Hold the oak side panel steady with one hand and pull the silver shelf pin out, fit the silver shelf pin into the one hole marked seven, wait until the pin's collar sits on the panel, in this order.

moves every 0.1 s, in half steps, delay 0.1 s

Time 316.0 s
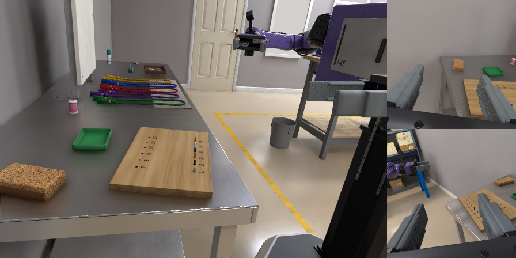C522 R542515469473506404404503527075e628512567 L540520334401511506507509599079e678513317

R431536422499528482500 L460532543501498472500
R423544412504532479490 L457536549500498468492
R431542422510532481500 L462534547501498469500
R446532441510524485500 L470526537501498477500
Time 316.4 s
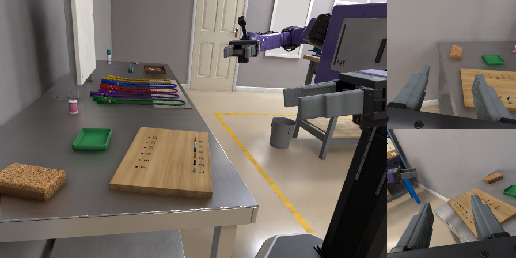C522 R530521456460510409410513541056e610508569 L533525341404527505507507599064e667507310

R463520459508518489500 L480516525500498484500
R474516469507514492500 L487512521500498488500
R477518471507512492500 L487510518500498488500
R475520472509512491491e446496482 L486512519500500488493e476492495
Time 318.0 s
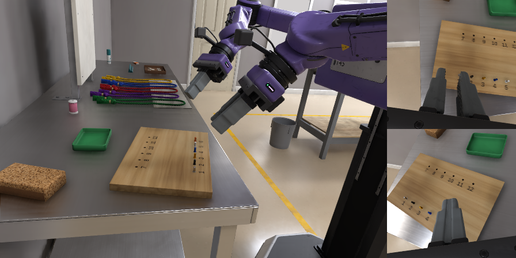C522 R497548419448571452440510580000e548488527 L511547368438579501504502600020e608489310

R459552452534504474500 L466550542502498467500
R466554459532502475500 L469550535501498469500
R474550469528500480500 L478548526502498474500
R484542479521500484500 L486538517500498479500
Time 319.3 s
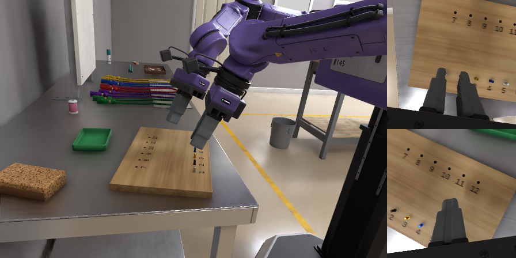C522 R489562409465591476443500582000e541489496 L504560377462593501502500600020e587490324

R487556477 L490538490
R491552484 L491542491
R495538491 L494540494
R499522498 L496536497
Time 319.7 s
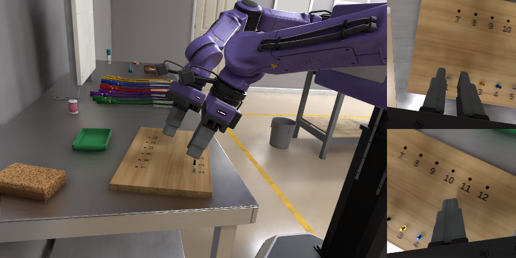C522 R487571405466591476442500581000e541494491 L502566375462593501502500600020e586492324

R500514500 L499528498
R500510500 L500524500
R500508500 L500518500500498500500
R500508500 L500514500
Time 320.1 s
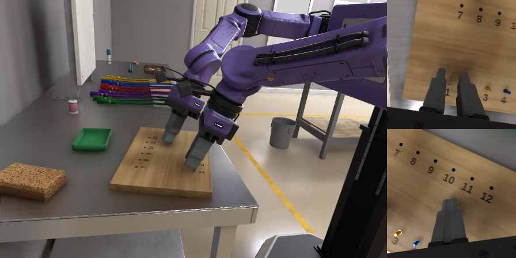C522 R487574405466591475442500581000e541496490 L502572375462593501502500600020e585495325

R500510500 L500510500
R500514500 L500508500
R501520502 L500506500
R501522502
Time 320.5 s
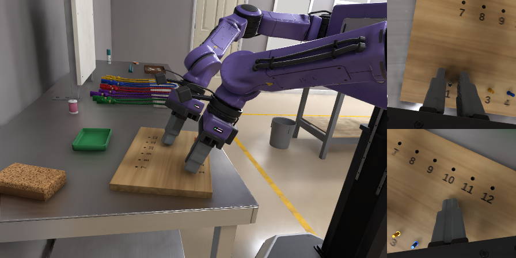C522 R487575405465590475442500581000e541497489 L502574375462593501502500600020e585496325

hold
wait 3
L496502500
L495504498
hold
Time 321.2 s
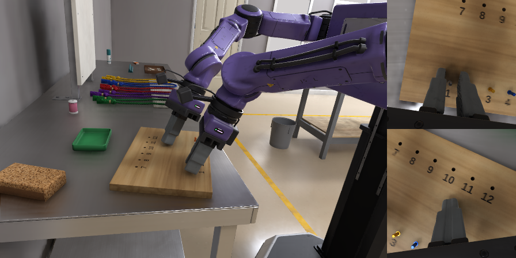C522 R487575405465590475442500581000e541497490 L502574375462593500502500600020e585496325

hold
hold
L496502500500500500480
hold
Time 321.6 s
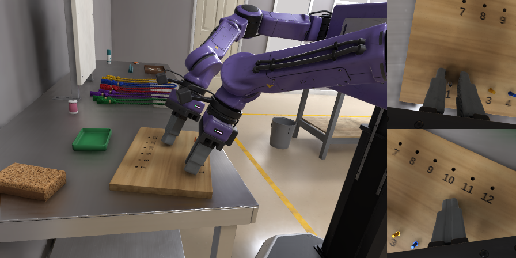C522 R487575405465590475442500581000e541497490 L502574375462593500502500600008e585496325

hold
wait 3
L497494499
L497488499
L497478499
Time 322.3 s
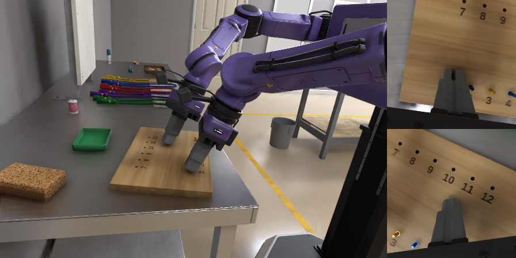C522 R487575405465590475442500581000e541497490 L502574375462593500502500600004e585496325

L497466502
L497460502
L496466500
L480470497
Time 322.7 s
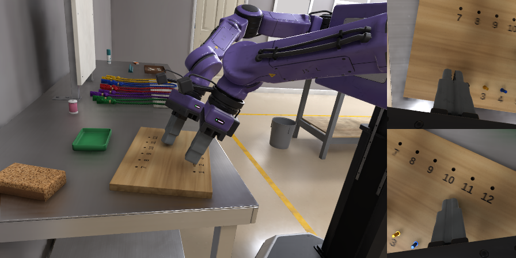C522 R487575405465590475442500581000e541497490 L502568375462592501502500600004e585493325

L458474498
L427482500
L402492500
L387504499
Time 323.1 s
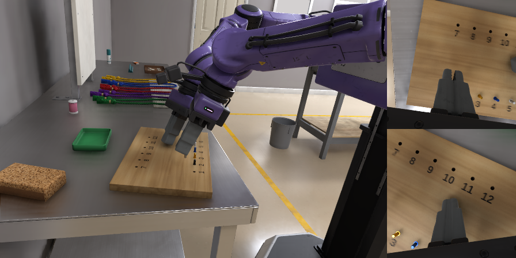C522 R487575405465590475442500581000e541497490 L495564375462593501502500600004e583492328

L385516500
L396528498
L412538499
L440538499
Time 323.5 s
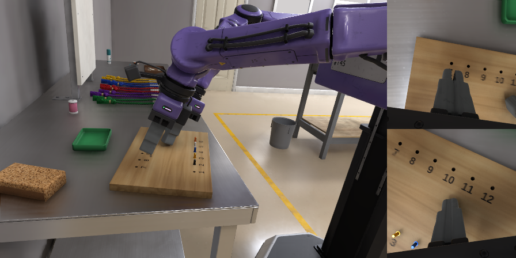C522 R487575405465590475442500581000e541497490 L476566375463593501502500600004e573497342

L465534499
L484522500
hold
hold
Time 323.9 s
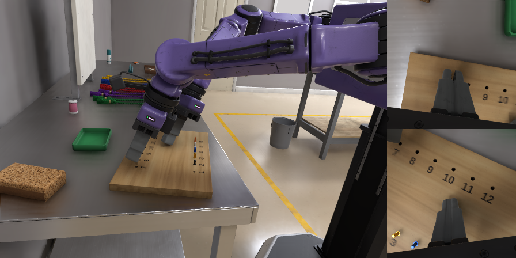C522 R487575405465590475442500581000e541497490 L471571375462593501502500600004e569502350

hold
hold
hold
L497506499
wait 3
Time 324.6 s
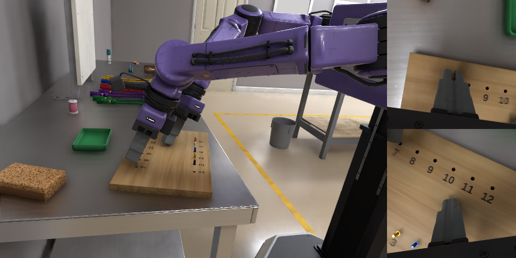C522 R487575405465590475442500581000e541497490 L471571375462592500502500600004e569503350

L497506499
L497508499
L497510499
L497512499
L496512500
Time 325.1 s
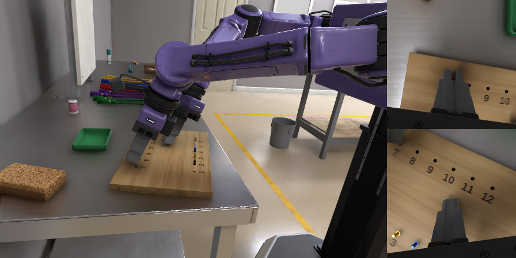C522 R487575405465590475442500581000e541497490 L471572375462592500502500600004e569503350

L497514499
hold
hold
hold
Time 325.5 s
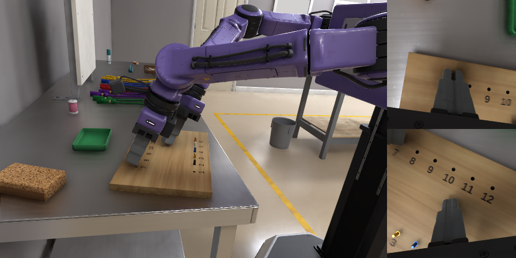C522 R487575405465590475442500581000e541497490 L471573375462592500502500600004e569503351

L497514499
L497520499
L497524499
L497526499
L497528499
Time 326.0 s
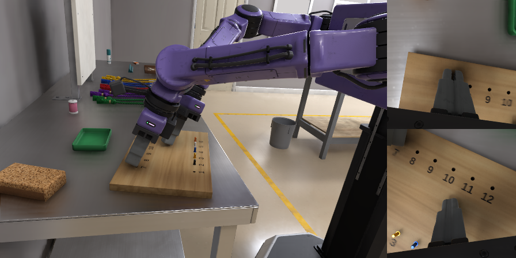C522 R487575405464590475442500581000e541497490 L471574375461592500502500600004e569504351

L497526499
L497530499
L497534499
hold
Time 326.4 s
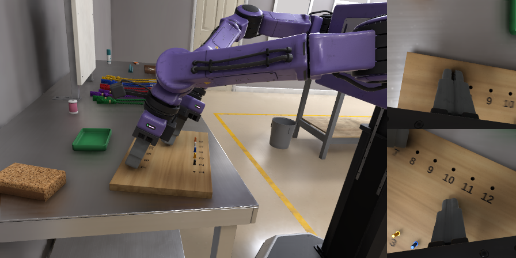C522 R487575405464590475442500581000e541497489 L471575375461592500501500600004e569505351

L497534499
R500522500
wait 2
L497524499
L497514499
L497508499
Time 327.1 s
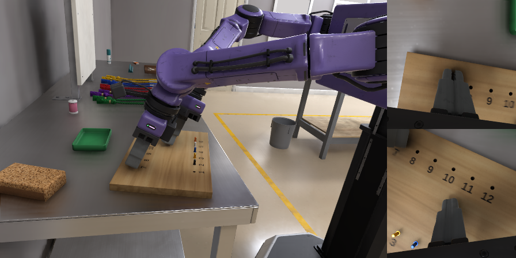C522 R487575405464590475442500581000e541498489 L471575375461592500502500600004e569505351

L497502499
hold
hold
hold
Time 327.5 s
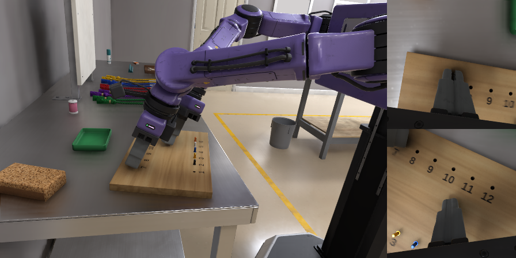C522 R487575405465590475442500581000e541497490 L471575375462592500502500600004e569504351

L497504499
hold
L497506499
hold
hold
L497506499500500500516
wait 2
R500522500
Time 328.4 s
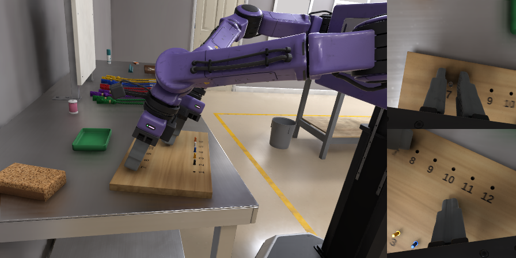C522 R487575405465590475442500581000e541497489 L471575375462592500501500600019e569504351

R500512500 L496496500
R500496500 L496478500
R505470504501500497519 L499456498
R515442510 L506432499
R527414519500500500532 L523418501500500500527
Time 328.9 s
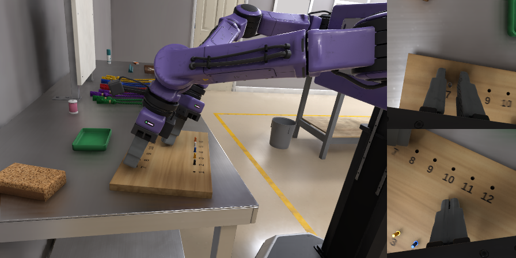C522 R487573405466591475442500581019e541494491 L470571375462593500502500600020e570501349

R539404529 L541410500
R543410531500500500519 L553420500500500500538
R539426529 L552440499
R530450520 L540462498
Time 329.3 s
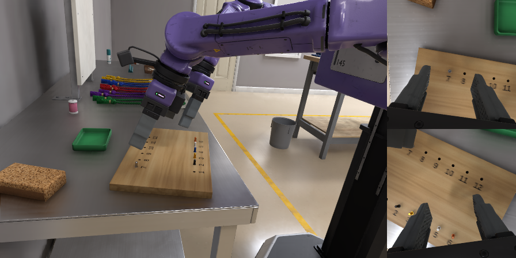C522 R492559409465590475442500581066e542486498 L476558375461592500502500600066e573493342

hold
hold
L502502499
Le499508498
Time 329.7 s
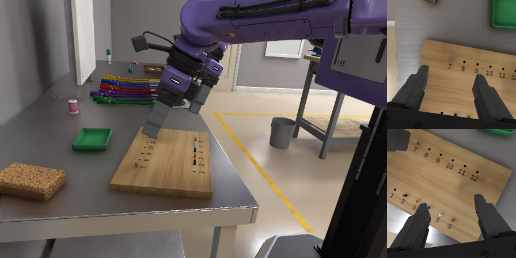C522 R496553412466591475442500581066e543482502 L481553375462592500502500600066e576490338

hold
hold
hold
hold
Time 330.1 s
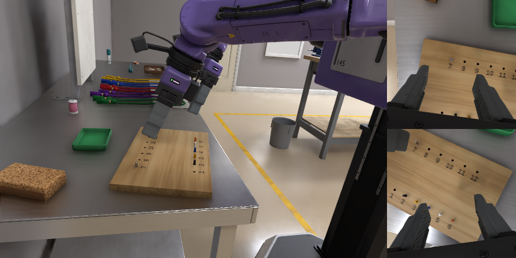C522 R496553412466591475442500581066e543482502 L481553375462592500502500600066e576490337

hold
hold
L503498501
L503496501
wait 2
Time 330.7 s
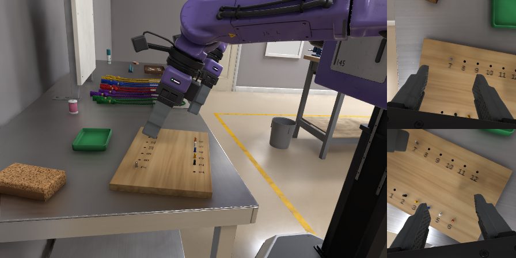C522 R496553412466591475442500581066e543482502 L481553375462592500501500600066e576490337

L501500502
hold
hold
hold
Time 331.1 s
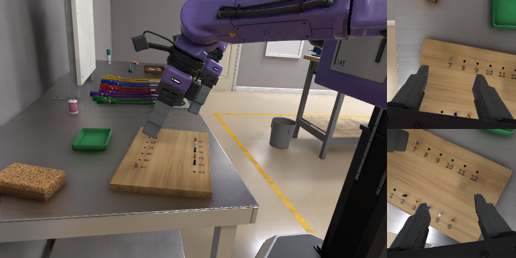C522 R496553412466591475442500581066e543482502 L481552375462592500501500600066e576490337

hold
hold
hold
hold
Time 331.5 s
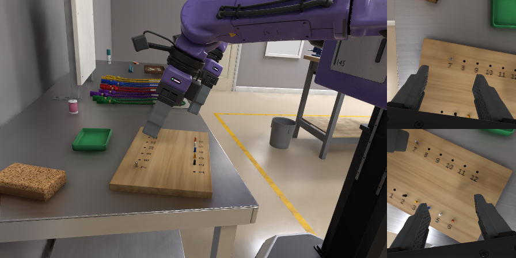C522 R496553412466591475442500581066e543482502 L481552375462592500501500600066e576490337

hold
hold
hold
hold
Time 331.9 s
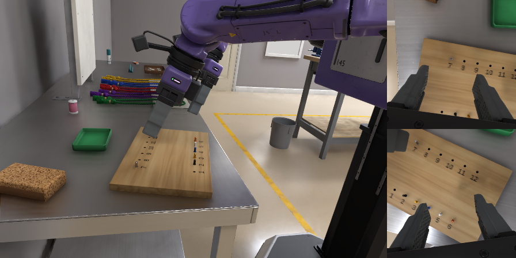C522 R496553412466591475442500581066e543482502 L481553375462592500502500600066e576490337

hold
hold
hold
hold
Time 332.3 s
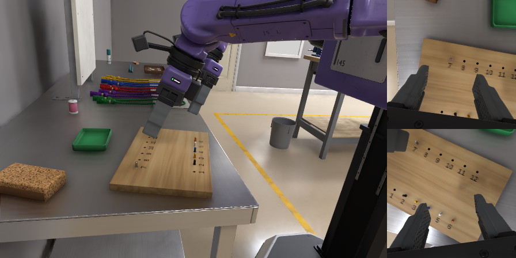C522 R496553412466591475442500581066e543482502 L481553375462592500502500600066e576490337

done
